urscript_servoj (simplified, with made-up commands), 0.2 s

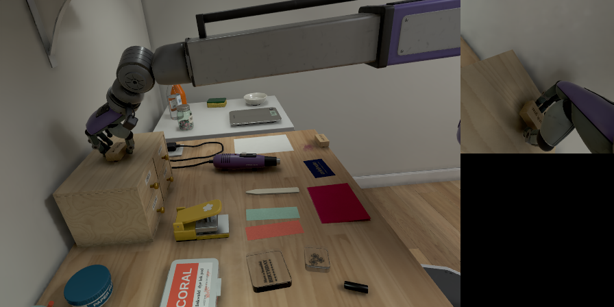R joints -44 87 300 -23 -49 1, 735 585 170, 29 -25 -93, 71 71 3, 39, tips 15 17 122, 21 72 123, 4 71 123, -12 69 120, -28 69 108. Torso joints 655. Camera 121 802 443, 64 -61 -47, -72 -68 -9
servoj([-0.7722, 1.5252, 0.300, -0.4002, -0.8488, 0.0242])
rq_move(147)
set_thumb([0.015, 0.017, 0.122])
set_index([0.021, 0.072, 0.123])
set_middle([0.004, 0.071, 0.123])
set_ring([-0.012, 0.069, 0.120])
set_little([-0.028, 0.069, 0.108])
set_torso([0.655])

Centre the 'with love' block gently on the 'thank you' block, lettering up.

rq_move(114)
set_thumb([0.015, 0.014, 0.122])
set_index([0.021, 0.080, 0.123])
set_middle([0.004, 0.080, 0.123])
set_ring([-0.012, 0.079, 0.119])
set_little([-0.028, 0.082, 0.107])
